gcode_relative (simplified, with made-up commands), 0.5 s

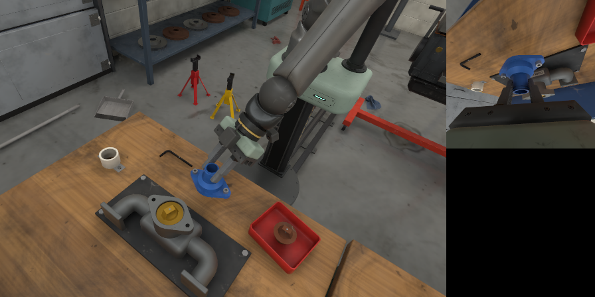R 622 32 103, 58 -25 -78, 39 92 0, 31. Base. Camera 944 229 583, -60 -33 -73, -58 81 11

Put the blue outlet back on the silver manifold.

G91 G1 X85.0 Y-0.4 Z74.4 A-0.2 B0.0 C5.6 S21.0
